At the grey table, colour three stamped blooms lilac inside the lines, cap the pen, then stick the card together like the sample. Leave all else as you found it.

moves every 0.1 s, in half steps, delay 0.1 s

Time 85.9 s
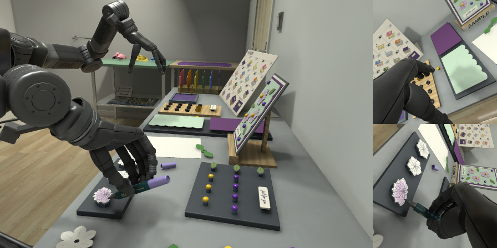C519 R477564354544589488529499596011t515535624i521561625m504561626r488561622l472558609e392513288 L464533496500600500400500507096t515512623i521394624m504394625r487393622l472396602e395528546

R497498510
R494498511
R493496510
R491498509
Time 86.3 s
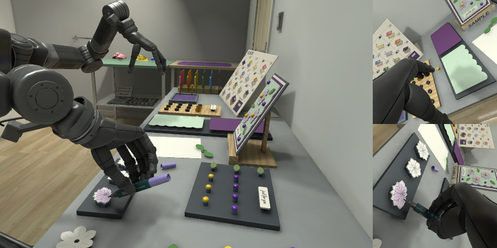C519 R477564356544589488529499596011t515535624i521561625m504561626r488561623l472558609e393512288 L464533496500600500400500507096t515512623i521394624m504394625r487393622l472396602e395528545

R492498507
R494498508
R496498507
R497498510
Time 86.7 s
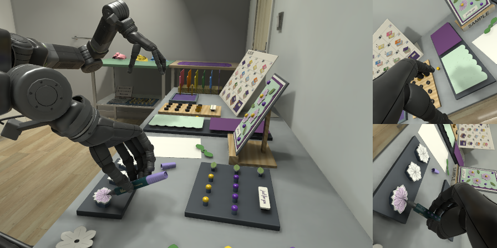C519 R476563358544589488529499596011t515535624i521561625m504561626r488561623l472558609e393512288 L464533496500600500400500507096t515512623i521394624m504394625r487393622l472396602e395528545

R497498510
R495498509
R495498506
R495498506t501509497
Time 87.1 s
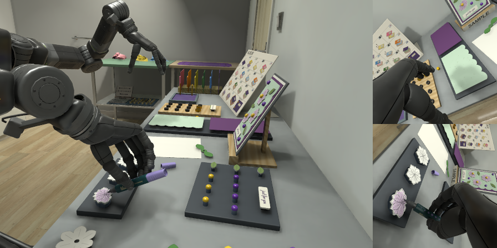C519 R475564360544589488528499596011t515535624i521561625m504561626r488561623l472558609e394512289 L464533496500600500400500507096t515512623i521394624m504394625r487393622l472396602e395528545

R495498502
R495498497
R494498499
R494498503
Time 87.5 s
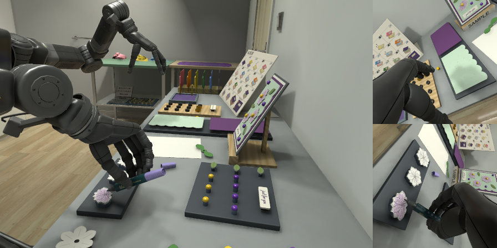C519 R475564360544589488529499596011t516535624i521561625m504561626r488560622l472558609e393512289 L464533496500600500400500507096t515512623i521394624m504394625r487393622l472396602e395528545

hold
hold
hold
R498498504
R497498505
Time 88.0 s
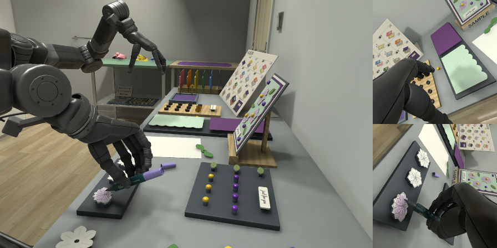C519 R474564360544589488528499596011t516535624i521561625m504561626r488560622l472558609e393512289 L464533496500600500400500507096t515512623i521394624m504394625r487393622l472396602e395528545

R495498506
R490498506
R490498506
R491498504
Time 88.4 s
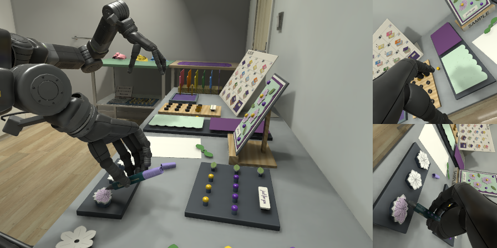C519 R473564362544589488528499596011t516535624i521561625m504561626r488560622l472558609e394512289 L464533496500600500400500507096t515512623i521394624m504394625r487393622l472396602e395528545

R493498501
R496498495
R495498493
R496498491
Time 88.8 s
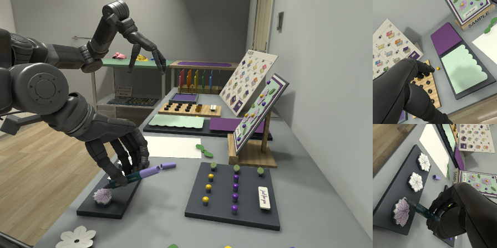C519 R472564362544589488529499596011t516535624i521561625m504561626r488560622l472558609e393512288 L464533496500600500400500507096t515512623i521394624m504394625r487393622l472396602e395528545

R495498493
R497498492
R497498492
R497498492
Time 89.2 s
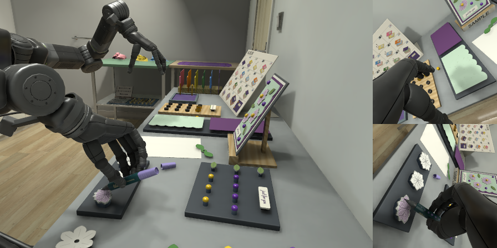C519 R472564360544589488528499596011t516535624i521561625m504561626r488560622l472558609e392512288 L464533496500600500400500507096t515512623i521394624m504394625r487393622l472396602e395528545

R494498495
R492498498
R490498497
R491498495
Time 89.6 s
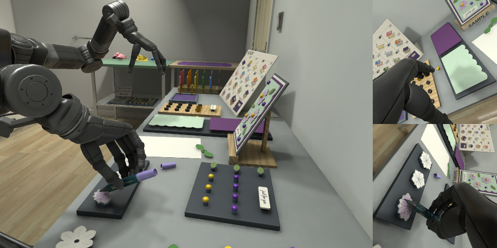C519 R471564360544589488528499596011t516535624i521561625m504561626r488560622l472558609e390512287 L464533496500600500400500507096t515512623i521394624m504394625r487393622l472396602e395528545

R493498492
R494498490
R498498490
R501498489
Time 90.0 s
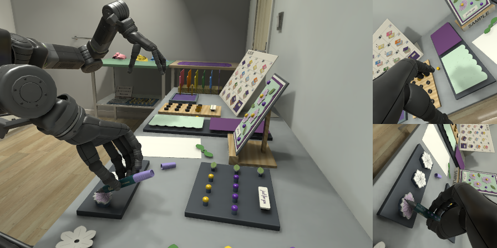C519 R470564358544589488528499596011t516535624i521561625m504561626r488560622l472558609e389512286 L464533496500600500400500507096t515512623i521394624m504394625r487393622l472396602e395528545

R501498489
R499498488
R500498491
R503498495
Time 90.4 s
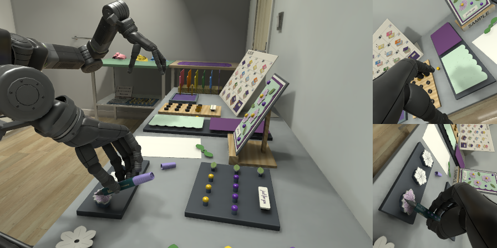C519 R470564356543589488529499596011t516535624i521561625m504561626r488560622l472558609e388513286 L464533496500600500400500507096t515512623i521394624m504394625r487393622l472396602e395528545

R505498498
R506498501
R504498505
R501498507
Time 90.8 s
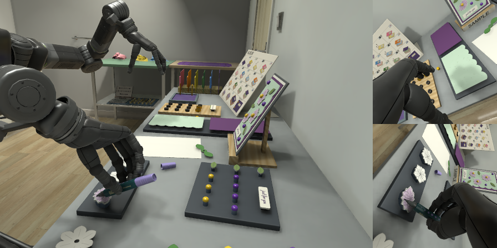C519 R472564356543589488528499596011t516535624i521561625m504561626r488560622l472558609e389513286 L464533496500600500400500507096t515512623i521394624m504394625r487393622l472396602e395528545

R498498508
R497498510e504490502
hold
hold
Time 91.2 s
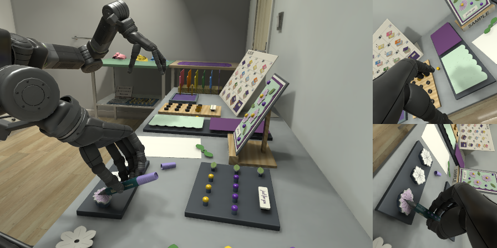C519 R472564357544589488528499596011t516535624i521560625m504561626r488560622l472558609e390511287 L464533496500600500400500507096t515512623i521394624m504394625r487393622l472396602e395528546

hold
hold
R497494501
R499490502
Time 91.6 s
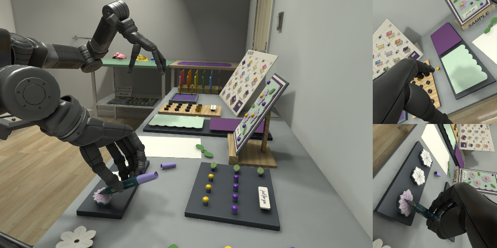C519 R472563358543589488528499596011t516535624i521561625m504561626r488560622l472558609e390511287 L464533496500600500400500507096t515512623i521394624m504394625r487393622l472396602e395528546

R505484512
R513480523
R522478536
R529480544
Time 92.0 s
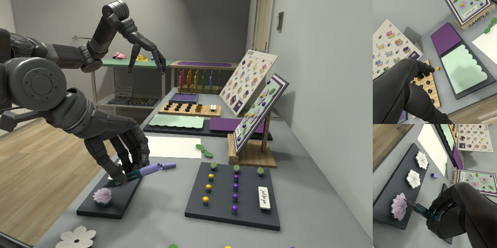C519 R474560362544589488528499596011t516535624i521561625m504561626r488560622l472558609e394510289 L464533496500600500400500507096t515512623i521394624m504394625r487393622l472396602e395528546

R531482550
R529484549
R520486535
R511490522
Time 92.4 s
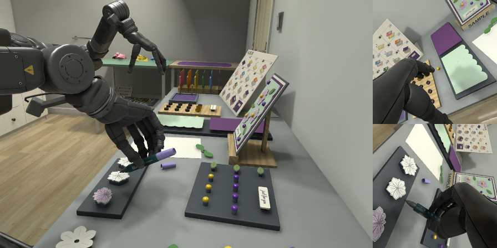C519 R480557371543589487528500596011t516535624i521561625m504561626r488560622l472558609e403508295 L464533496500600500400500507096t515512623i521394624m504394625r487393622l472396602e395528546

R504494509
hold
hold
hold
R492504503
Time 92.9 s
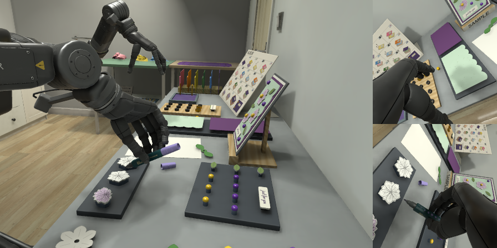C519 R481557373544589488529499596011t516535624i521561625m504561626r488560622l472558609e404508296 L464533496500600500400500507096t515512623i521394624m504394625r487393622l472396602e395528546

R487510507
R481516510
R480518512
R484520510e500498500
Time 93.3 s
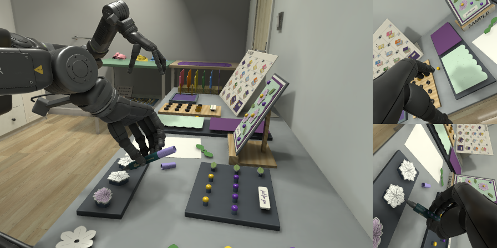C519 R478560375544589487529500596011t516535624i521561625m504561626r488560622l472558609e404509296 L464533496500600500400500507096t515512623i521394624m504394625r487393622l472396602e395528546

R491518504e502500501
R496512500
R498506499
hold
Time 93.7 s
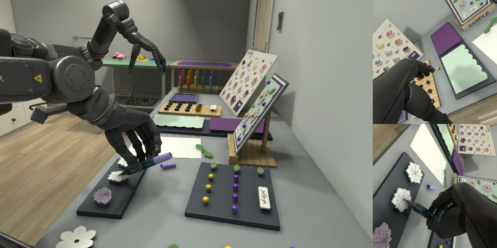C519 R477563375544589488528500596011t516535624i521561625m504561626r488560622l472558609e404509296 L464533496500600500400500507096t515512623i521394624m504394625r487393622l472396602e395528545

hold
R499498502
R498498504
R497498501
R496498495
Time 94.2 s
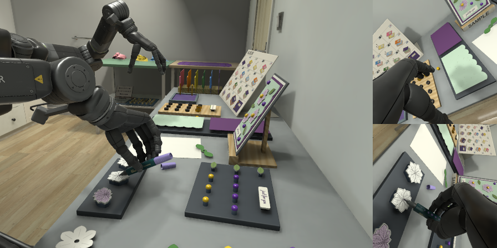C519 R477563376544589488529499596011t516535624i521561625m504561626r488560622l472558609e405509297 L464533496500600500400500507096t515512623i521394624m504394625r487393622l472396602e395528545

R497498492
R499498493
R504498497
R505498503
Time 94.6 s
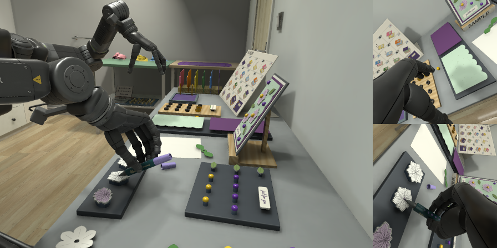C519 R477563375544589488528499596011t516535624i521561625m504561626r488560622l472558609e404510296 L464533496500600500400500507096t515512623i521394624m504394625r487393622l472396602e395528546

R503498508
R495498509
R489498503
R488498498
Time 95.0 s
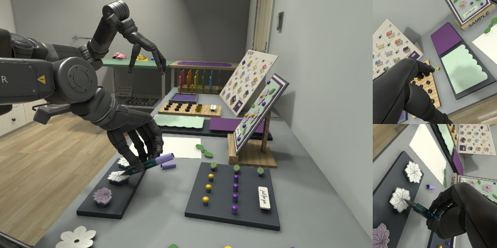C519 R478563376543589488529500596011t516535624i521560625m504561626r488560622l472558609e405510297 L464533496500600500400500507096t515512623i521394624m504394625r487393622l472396602e395528546

R491498491
R495498488
R501498489
R508498493
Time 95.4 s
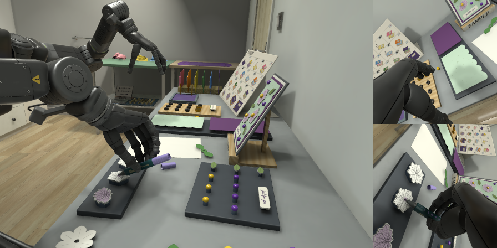C519 R476563375544589488528499596011t516535624i521561625m504561626r488560622l472558609e404510296 L464533496500600500400500507096t515512623i521394624m504394625r487393622l472396602e395528546

R512498499
R510498507
R501498512
R494498511
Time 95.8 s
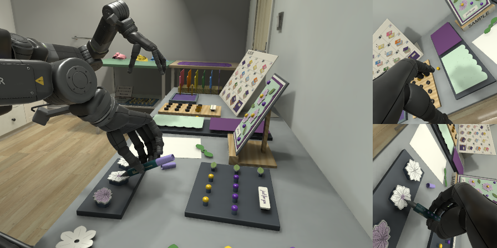C519 R479564375543589488528499596011t516535624i521560625m504561626r488560622l472558609e405510297 L464533496500600500400500507096t515512623i521394624m504394625r487393622l472396602e395528545

R487498507
R485498503
R487498495
R490496488
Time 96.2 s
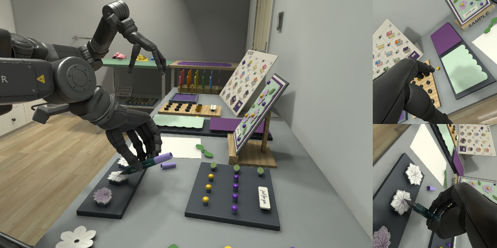C519 R477564377544589488528499596011t516535624i521561625m504561626r488560622l472558609e405510296 L464533496500600500400500507096t515512623i521394624m504394625r487393622l472396602e395528546

R497498485
R503498486
R509498491
R513498497
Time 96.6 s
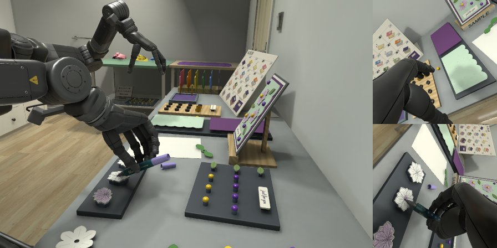C519 R477563374544589488529499596011t516535624i521561625m504561626r488560622l472558609e403510295 L464533496500600500400500507096t515512623i521394624m504394625r487393622l472396602e395528546

R513498505
R508498511
R500498513
R493498514
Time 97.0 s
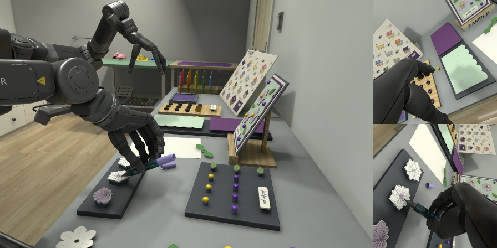C519 R479563375543589488528499596011t516535624i521561625m504561626r488560622l472558609e406510297 L464533496500600500400500507096t515512623i521394624m504394625r487393622l472396602e395528545

R484498510e498492499
R480498503
R483498494
R489498486
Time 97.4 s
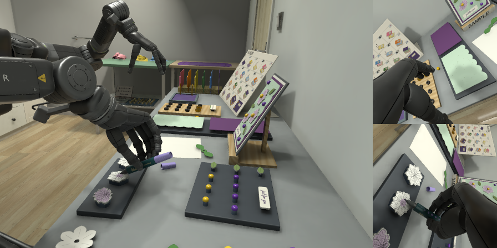C519 R476563377544589488529499596011t516535624i521561625m504561626r488560622l472558609e405509297 L464533496500600500400500507096t515512623i521394624m504394625r487393622l472396602e395528546

R496498482
R500498482
R507498486
R514498491
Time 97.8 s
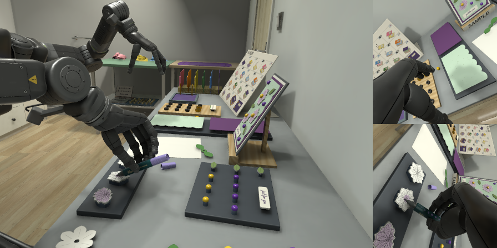C519 R476564374544589488528499596011t516535624i521561625m504561626r488560622l472558609e403510295 L464533496500600500400500507096t515512623i521394624m504394625r487393622l472396602e395528546

R515498501
R515498510
R508498515t502510497m501498499r499498499
R501496516
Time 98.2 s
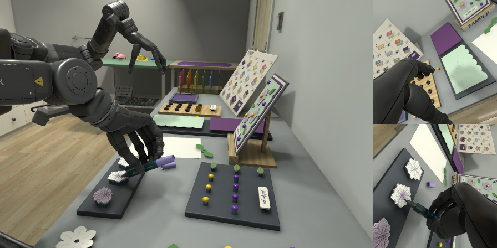C519 R480564375543589488528500596011t516535624i521560625m504561626r487560622l472558609e405510297 L464533496500600500400500507096t515512623i521394624m504394625r487393622l472396602e395528546

R492496516
R486498513
R489498508
hold
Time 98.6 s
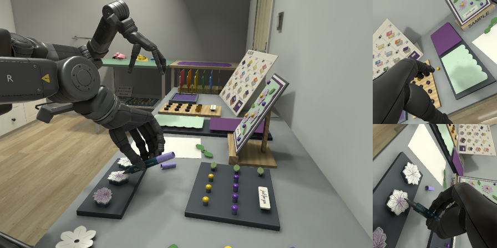C519 R478563378544589488528499596011t516535624i521561625m505561625r487560622l472558609e406510298 L464533496500600500400500507096t515512623i521394624m504394625r487393622l472396602e395528546

R498498499
hold
hold
R490498497t500511497
R483498494
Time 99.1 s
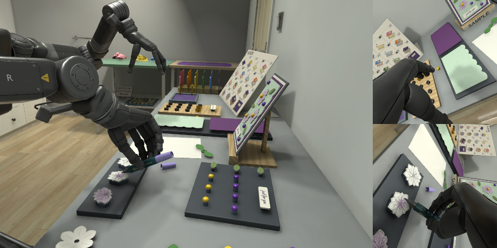C519 R477563378544589488528499596011t516535624i521561625m505561625r487560622l472558609e406510298 L464533496500600500400500507096t515512623i521394624m504394625r487393622l472396602e395528546

R481498488
R486498484
R492498480t500509497
R499498479
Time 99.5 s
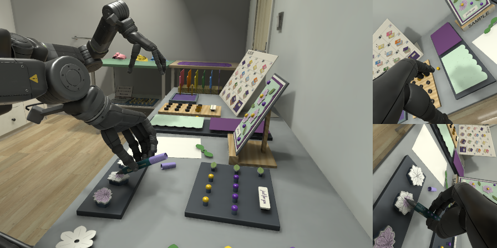C519 R475563375544589488528499596011t516535624i521561625m505561625r487560622l472558609e403510295 L464533496500600500400500507096t515512623i521394624m504394625r487393622l472396602e395528546

R506498483
R513498489t499508497m499499500e500494500
R515498497i500494498
R514498503
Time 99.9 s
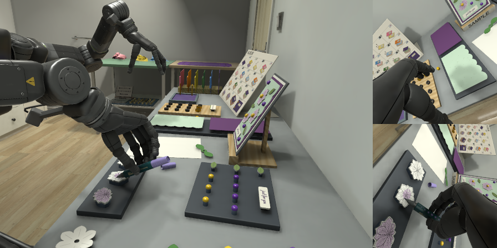C519 R477563373544589488528499596011t516535624i521561625m504561626r487560622l472558609e403509295 L464533496500600500400500507096t515512623i521394624m504394625r487393622l472396602e395528546

R514498507
R512498511t500510497i499494498r501499500
R504498513i499493498m500498499
R497498514
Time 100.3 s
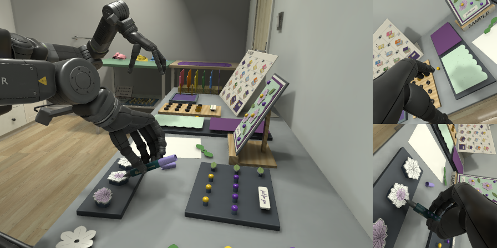C519 R480564375544589487528500596011t515535624i520561625m504561626r487560622l472558609e406509297 L464533496500600500400500507096t515512623i521394624m504394625r487393622l472396602e395528546

R492498516
R488498514
R484498510
R481498502
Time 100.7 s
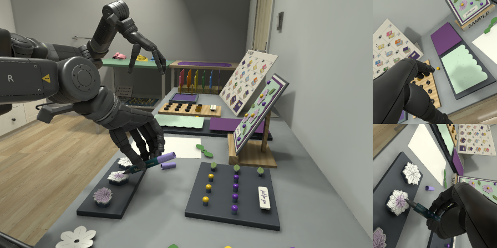C519 R478564378543589487528500596011t515535624i520560625m504561625r487560622l472558609e406509298 L464533496500600500400500507096t515512623i521394624m504394625r487393622l472396602e395528546

R481498497
R481498493
R486498488
R493498483
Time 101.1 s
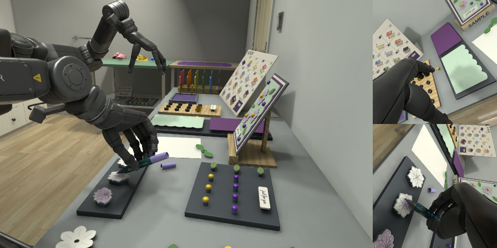C519 R475564377544589488528499596011t515535624i520561625m504561625r487560622l472558609e404510296 L464533496500600500400500507096t515512623i521394624m504394625r487393622l472396602e395528546

R497498480
R497498480
R503498486
R510498489
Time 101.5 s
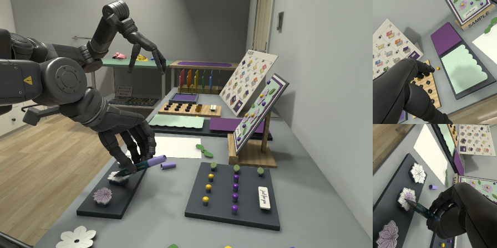C519 R475564373544589488528499596011t515535624i520561625m504561625r487560622l472558609e402510294 L464533496500600500400500507096t515512623i521394624m504394625r487393622l472396602e395528546

R515498492
R515498492
R512498499
R510498507e512492511
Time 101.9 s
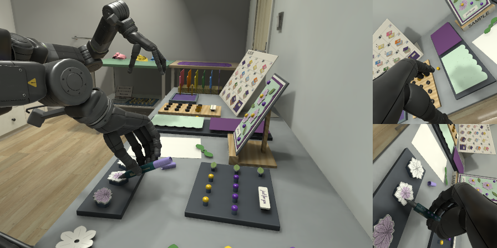C519 R478564372543589488529499596011t515535624i520560625m504561625r487560622l472558609e403510295 L464533496500600500400500507096t515512623i521394624m504394625r487393622l472396602e395528546

R511496513
R511496513
R505500512
R499498511
